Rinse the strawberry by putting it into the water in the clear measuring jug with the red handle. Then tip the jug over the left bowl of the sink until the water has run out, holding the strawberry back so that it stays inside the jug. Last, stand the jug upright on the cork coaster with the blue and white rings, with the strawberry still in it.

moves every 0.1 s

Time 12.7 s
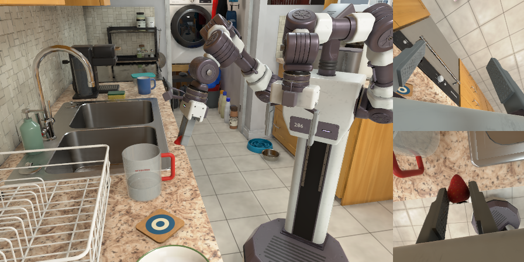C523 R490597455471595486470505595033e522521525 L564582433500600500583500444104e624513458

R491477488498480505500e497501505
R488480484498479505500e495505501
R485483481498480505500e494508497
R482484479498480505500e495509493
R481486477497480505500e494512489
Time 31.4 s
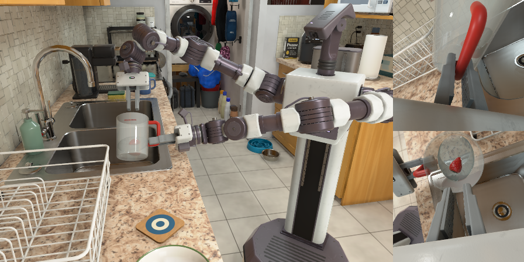C523 R449584486507574433401500489017e500542563 L461600463402509481492569572011e589573454

hold
R503503498 L502497500499500501500
R503508494499500500500 L502497500498500501500
R504516488498500500500e492518497 L501498500495500500500
R504522484497500500500 L501498499493500500500e499505503
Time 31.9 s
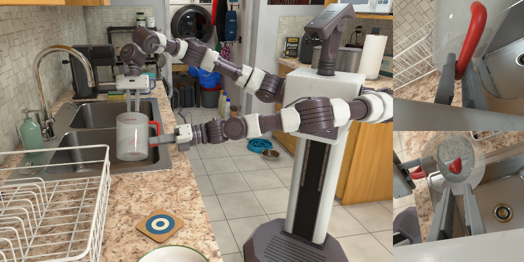C523 R449587483507573432401500489017e499544564 L461600463402508480492571570011e589573455

R504526481497501500500 L501498498491501500500
R504525481496501499500 L501498497491501500500e498506502
R504519483496501499500 L501497498491501500500
R503514488496501500500 L502497499491500500500e498506503
R503509492496501500500 L502497500490500501500
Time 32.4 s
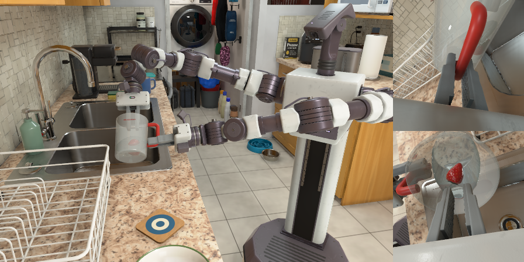C523 R450598475507569428401500490017e495555566 L460600462402507481495581558011e589573455

R502507496496501500500 L502497499491500501500e498507503
R501504498496500500500 L501497499491501500500
R501503500496500500500 L501496499492501500500e499506502
R502502500496501500500 L501496499492501500500e499506502
R502501500497501500500 L502496499492500501500e499507502
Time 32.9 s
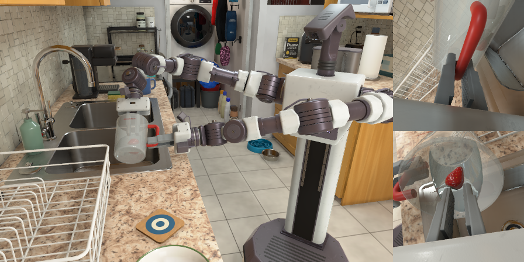C523 R449601473507564424400500491017e495560570 L460600461402506481496589546011e589575455

R502501500497501500500 L502496499492500501500e498503504
R502502500497501500500 L502497500491501500500e497501505
R502502500496501500500 L501496500492501500500
R502501500496501500500 L501495500492501500500
R502502500497501500500 L502496501492501501500
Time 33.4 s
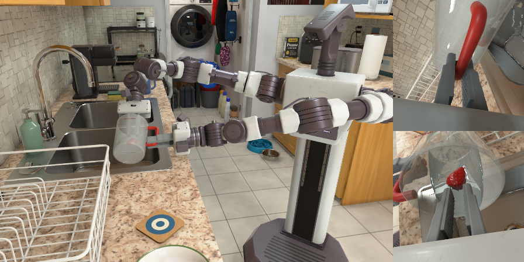C523 R449603473506560420400500493017e494563573 L459599461402504481498594533011e589573456

R502501499497501500500 L502496501491501501500e499503503
R502501499497501500500 L502496500491501500500e498506502
R502501500496501500500 L501496500492501500500e500504502
R502501500496501500500 L501495500492501501500e499504503
R502500500496501500500 L502495500492501501500e498503503
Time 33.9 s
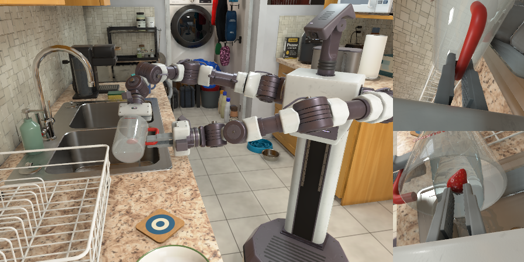C523 R449604473504555417400500494017e494567577 L459598461402502483499598519011e589573456

R502501499497501500500 L502495500492501501500e499504502
R503500499497501500500 L502496500492501500500e500502502
R502500499497502500500 L502496500492502500500e498502503
R503500499496502500500 L502495500491502500500e499499503
R503500499496502500500 L502494500491502501500e500500502
